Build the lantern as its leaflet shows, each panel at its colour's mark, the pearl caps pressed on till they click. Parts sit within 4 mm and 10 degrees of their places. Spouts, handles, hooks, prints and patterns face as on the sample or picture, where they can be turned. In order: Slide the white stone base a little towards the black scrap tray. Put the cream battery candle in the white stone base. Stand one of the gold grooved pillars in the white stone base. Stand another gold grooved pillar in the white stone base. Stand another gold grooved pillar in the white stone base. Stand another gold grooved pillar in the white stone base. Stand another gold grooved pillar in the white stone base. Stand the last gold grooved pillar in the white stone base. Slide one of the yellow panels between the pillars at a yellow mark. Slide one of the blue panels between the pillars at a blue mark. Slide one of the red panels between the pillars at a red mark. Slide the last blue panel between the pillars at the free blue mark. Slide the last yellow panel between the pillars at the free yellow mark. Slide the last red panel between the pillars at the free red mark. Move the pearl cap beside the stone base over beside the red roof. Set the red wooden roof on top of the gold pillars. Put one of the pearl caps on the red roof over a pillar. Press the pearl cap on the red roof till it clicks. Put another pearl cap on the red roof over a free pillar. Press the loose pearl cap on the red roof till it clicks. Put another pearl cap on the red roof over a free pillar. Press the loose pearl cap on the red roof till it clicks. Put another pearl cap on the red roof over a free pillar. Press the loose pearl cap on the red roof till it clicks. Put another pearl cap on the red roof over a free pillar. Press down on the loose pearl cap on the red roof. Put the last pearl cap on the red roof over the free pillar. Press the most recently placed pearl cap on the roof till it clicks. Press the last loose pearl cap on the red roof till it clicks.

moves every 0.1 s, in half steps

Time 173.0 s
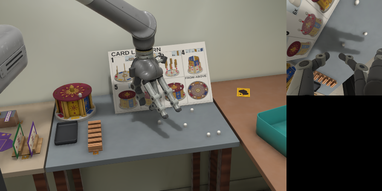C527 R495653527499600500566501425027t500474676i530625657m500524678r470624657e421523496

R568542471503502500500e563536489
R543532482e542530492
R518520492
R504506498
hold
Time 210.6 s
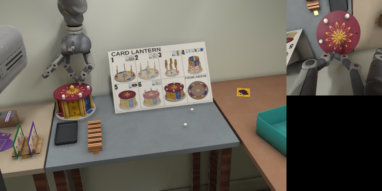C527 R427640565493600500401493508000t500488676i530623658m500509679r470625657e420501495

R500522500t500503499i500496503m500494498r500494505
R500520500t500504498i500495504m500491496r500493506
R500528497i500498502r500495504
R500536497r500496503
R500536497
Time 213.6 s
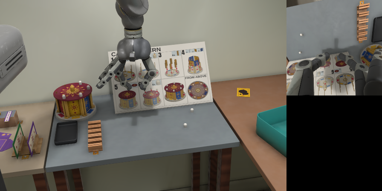C527 R487636530497600500400497507027t500474676i530622659m500524678r470625657e454487480

R607552463501500496500
R604554463500500494500
R603556465e550568485
R601558466500500497500
R594556468501500496500
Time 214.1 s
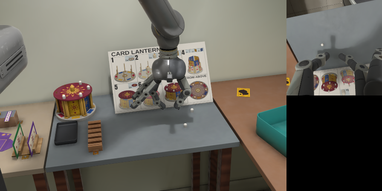C527 R515652520500600499400500507027t500474676i530622659m500524678r470625657e470505476

R576548474
R553540482
R529528491
R511512496
hold
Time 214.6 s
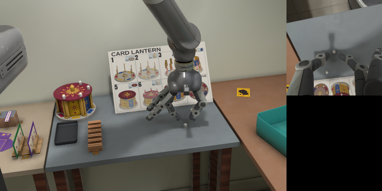C527 R526659517501600500400501507027t500474676i530622659m500524678r470625657e477517471

hold
hold
R500514500500500497500t500501500i500502498m500498500
R498526499t500505499i500500499m500492498r500496503
R498528499t500502499i500502498m500497499r500500501
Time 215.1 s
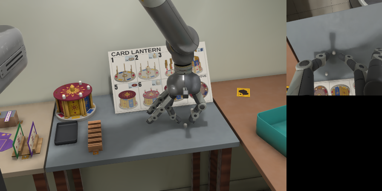C527 R525663517502600499400502507021t500476675i530620661m500520677r470622659e477519472

R500524500t500507498i500501499m500491497r500496504
R501520498t500499501i500505496m500504502r500503498
R500516500m500504502
R500508500r500502498
Ri500504496m500504501
Rm500504501
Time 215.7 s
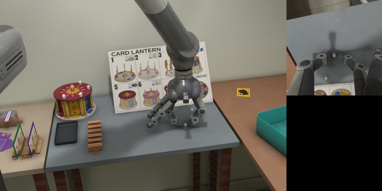C527 R526666517502600500400502507020t500477675i530622659m500520677r470624657e477524472

Rm500505501
Rt500503500i500503497m500499501
Rt500504500m500497501
hold
Rt500504500m500496500
Rt500504500m500496500
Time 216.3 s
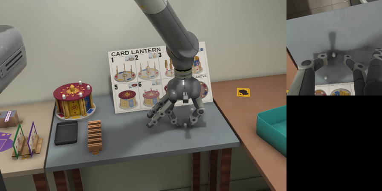C527 R525666517502600500400502507015t500480675i530621660m500518678r470625657e477523472

Rt500504500m500496500
Rt500504500m500496500
Rt500504500m500496500
Rt500501500m500499500
Rt500504498i500502499m500494497r500497503
Rt500507497i500497502m500488495r500493506
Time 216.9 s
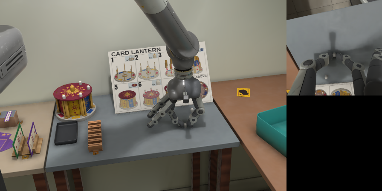C527 R526666517502600500400502507008t500483676i530621660m500515678r470624657e477523472

Rt500508496i500493506m500487494r500493506
R497500500t500508497i500492506m500487495r500492506
R496486499t500506498i500492506m500491497r500492506
R493468502t500503499i500494505m500495499r500492506
R479456511i500495503r500493504
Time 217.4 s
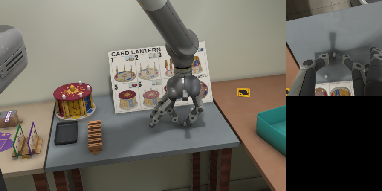C527 R525663517502600500400502507006t500484675i530612667m500513677r470612667e477520472

R457454518i500498501r500497502
R434452530t500504499i500501499m500494498
R413450538i500499500r500500499
R402450542499500502500e436440537
R397454545t500505498i500499500
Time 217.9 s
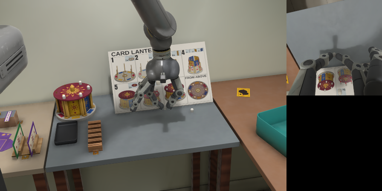C527 R506650525502600500400502507007t500484676i530608669m500514678r470608669e465503479

R398456546
R397460545
R394462545500500503500
R391466546
R391470546
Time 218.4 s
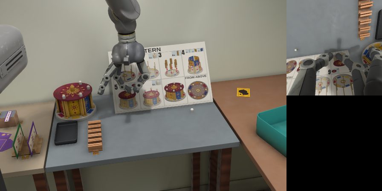C527 R477639538501600500400501507006t500484675i530609669m500514678r470608668e447491486

R391476543
R391480546e421490521
R390486544499500502500
R387492544
R390496544
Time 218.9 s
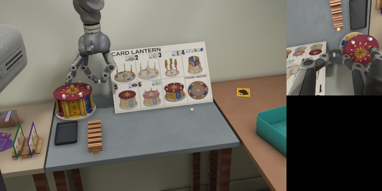C527 R446634550501600500400501507006t500484675i530609669m500514678r470608668e426489491

R388500543
R390504544502500501500
R396510539
R410512536
R434514527
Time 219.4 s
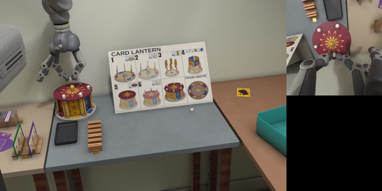C527 R417636561500600500400500507006t500484675i530609669m500514678r470608668e409495494

R457516516
R481510507
hold
hold
hold
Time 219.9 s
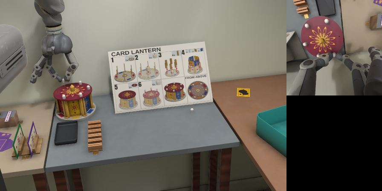C527 R412638563500600500400500507006t500484675i530609669m500514678r470608668e406498494

R502506501
R502512501e495514503
R502514501
R500512500
R500512500
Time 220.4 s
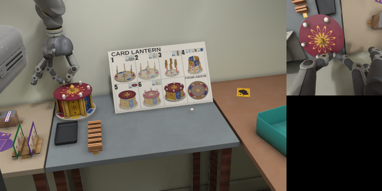C527 R412641564500600500400500507006t500484675i530609669m500514678r470608668e405501495

R500512500
hold
hold
hold
hold
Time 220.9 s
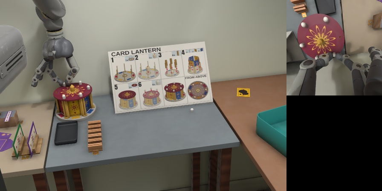C527 R412642564500600500400500507006t500484675i530609669m500514678r470608668e405502495

Rt500503499m500495498r500501500
Rt500501500m500498500r500501500
Rt500499500m500501500r500499500
R501498498499500502500t500498500m500502500r500499500
R501486498501500508500t500497500m500503500
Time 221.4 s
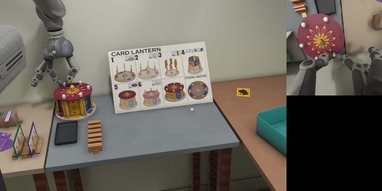C527 R412642563500600500400500507009t500483676i530609669m500515678r470608668e406502495

R501474498501500514500t500496500m500503500
R504480498i500505497m500503500r500505497
R501494498500500503500i500510493r500508495
Ri500511492r500509494
Rt500499500i500510493m500501500r500508494
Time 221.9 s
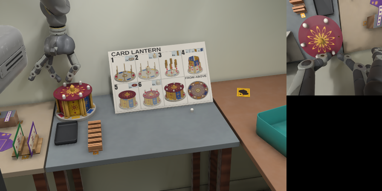C527 R412638563493600500400493507016t500479676i530617663m500519678r470615664e411498494

Rt500504500i500508494m500496500r500510493
Rt500505500m500495500
Rt500505500m500495500
Rt500505500m500495500
Rt500505500m500495500
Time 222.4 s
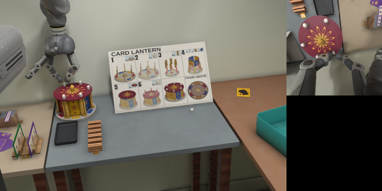C527 R412638563493600500400493507006t500484676i530625657m500514678r470624658e411499494

Rt500505500m500495500
Rt500505500m500495500
Rt500502499m500497499r500501499
R500502500t500509496i500497502m500486493r500498501
R500510500t500512495i500491507m500482491r500493506
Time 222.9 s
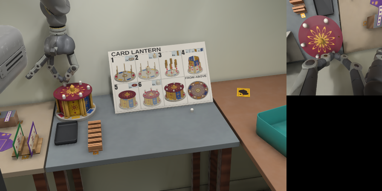C527 R412639563493600500400493507000t500489675i530624658m500508678r470622659e411499494

R501518498t500506498i500493506m500491497r500489509
R501520498t500502499i500492506m500497499r500492506
R500522500t500501499i500492506r500497502
R500530500t500503499i500495503m500493498r500503498
R500534497499500502500m500493498
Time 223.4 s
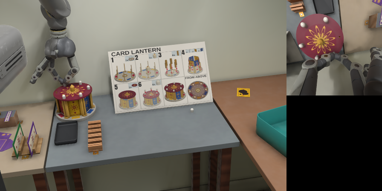C527 R412641564493600501400493507000t500490674i530612667m500509677r470613667e411502495

R501534496i500502498
R501534496t500503500i500504498m500492498r500504497
Ri500504498r500504497
hold
R500530494t500502500m500494499
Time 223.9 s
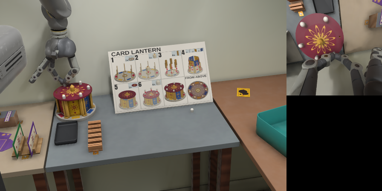C527 R412641564493600501401493507000t500491674i530616664m500509677r470618663e412502495

R498506496t500501500m500498500r500499501
R500484497t500499500m500500499
R500484497t500498500i500501499m500502500
R501488498t500490501i500505496m500508500r500503498
Rt500490501i500508493m500508501r500505496
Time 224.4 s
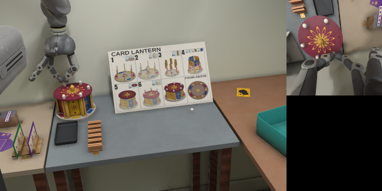C527 R412639563493600500401493507002t500488674i530615666m500513677r470618663e412499494

Rt500491501i500509493r500505495
R500500500i500505496r500505496
Rt500503500i500505495m500497500r500504497
Ri500503497m500495500
Rt500504500m500495500
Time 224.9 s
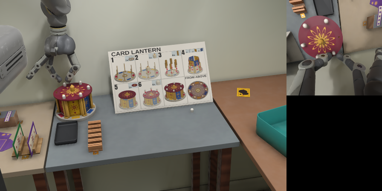C527 R412639563493600500401493507011t500482675i530623658m500516678r470625657e412499494

Rt500504500m500495500
Rt500504501m500495500
Rm500495500
Rt500504500m500495500
Rm500499500
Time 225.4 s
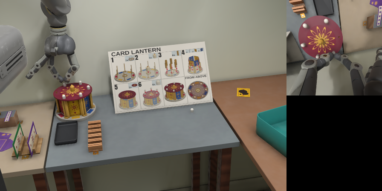C527 R412639563493600500401493507000t500487676i530624657m500509678r470623658e412499494

Rt500506497i500499501m500491496r500500499
R500508500t500514494i500493506m500480490r500497502
R500518500t500517492m500475486r500493506
R500524500t500510496i500492506m500484493r500488509
R500524500t500505498i500492506m500492497r500490507
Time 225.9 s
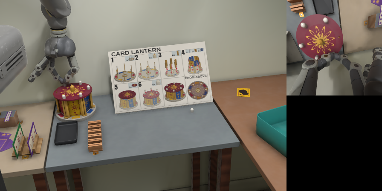C527 R412641564493600501401493507000t500490675i530616664m500507677r470612668e412501495

R501532498t500504499i500492506m500493498r500498501
R501540498t500503499i500493505m500493498r500504497
R501540496i500499501
Ri500503498
Ri500505496r500503498
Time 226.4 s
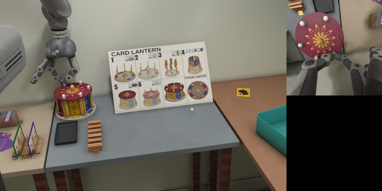C527 R412641564493600501401493507000t500490674i530612667m500509677r470613666e412502495

hold
R499534492m500493499r500502498
R499510492t500501500i500500501m500497500r500499500
R499484492t500499500i500498502m500501500r500498501
R500482494t500498500m500502500r500499501
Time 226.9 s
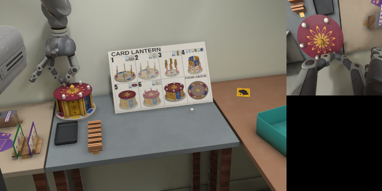C527 R412639563493600500401493507000t500489675i530614666m500510677r470614665e412500495

Rt500494500i500501499m500506500r500502499
Rt500491500i500507495m500508500r500506495
Rt500492501i500509493m500508501r500507494
Rt500494501i500508493r500507494
R500498500i500505495r500505495
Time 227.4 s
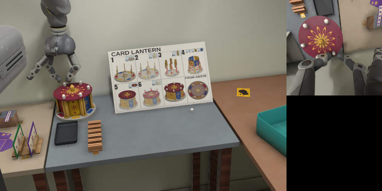C527 R412639563493600500401493507016t500480676i530621660m500519678r470622659e412499494

R518490497t500494500m500506500r500503497
R545480491t500494500i500503498r500502498e518478495
R574468482
R595458480501498498500
R609456479504498498500r500501500
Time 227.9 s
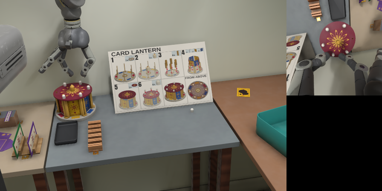C527 R430631560494600502400493506027t500474676i530625657m500524678r470624657e419491492

R615458475504496498500
R619468474505496497500
R619482474507496498500
R620502475507496498500
R622516476507496495500e568512483
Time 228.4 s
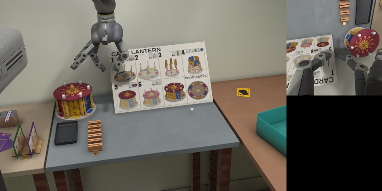C527 R463626553495600507400495502027t500474676i530625657m500524678r470625657e440484486

R618530478507496495500e566526486
R615540478507496498500e570540484
R615548478507496498500e575550481
R613550480507496495500
R612552481507498495500
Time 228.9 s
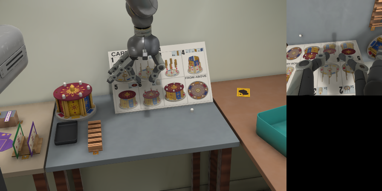C527 R495638548498599513400498498027t500474676i530625657m500524678r470625657e459496481

R611554480507498498500
R611554480507498498500
R612554478508496497500
R605554480
R598552482505498497500
